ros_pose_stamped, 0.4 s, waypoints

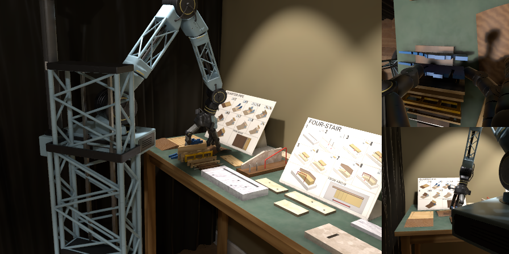R 519 -172 913, -1 34 -94, 77 -60 -23, 76, tips 0 -54 175, 30 113 166, 0 46 178, -30 113 166. Camera -1328 -897 1505, 90 37 -25, 38 -92 1
pose: {position: {x: 0.5189, y: -0.1718, z: 0.9126}, orientation: {x: -0.891, y: -0.421, z: -0.066, w: 0.158}}
gripper: {position: 0.0760}
thumb: {thumb_x: 0.0000, thumb_y: -0.0538, thumb_z: 0.1755}
index: {index_x: 0.0303, index_y: 0.1131, index_z: 0.1663}
middle: {middle_x: 0.0000, middle_y: 0.0455, middle_z: 0.1780}
ring: {ring_x: -0.0303, ring_y: 0.1130, ring_z: 0.1663}

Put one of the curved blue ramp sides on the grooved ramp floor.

pose: {position: {x: 0.5189, y: -0.1718, z: 0.9146}, orientation: {x: -0.890, y: -0.421, z: -0.065, w: 0.162}}
gripper: {position: 0.0609}
thumb: {thumb_x: 0.0000, thumb_y: -0.0441, thumb_z: 0.1749}
index: {index_x: 0.0303, index_y: 0.0998, index_z: 0.1746}
middle: {middle_x: 0.0000, middle_y: 0.0311, middle_z: 0.1766}
ring: {ring_x: -0.0303, ring_y: 0.0998, ring_z: 0.1746}
